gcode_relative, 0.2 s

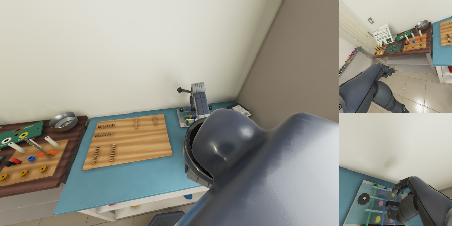R 366 -687 129, -1 -1 -100, 44 -90 0, 42, tips 15 18 124, 24 76 126, 6 76 125, -10 41 66, -21 40 59. L 354 394 374, 0 0 -100, -100 0 0, 96, tips 15 12 123, 21 -106 124, 4 -106 125, -13 -107 122, -28 -104 102. Base. Head -52 44. Camera 83 -65 693, 44 -57 -70, -79 -62 0

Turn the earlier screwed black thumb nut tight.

T1 G91 G1 X15.7 Y16.1 Z-1.4 A0.2 B-0.3 C8.0 S41.8
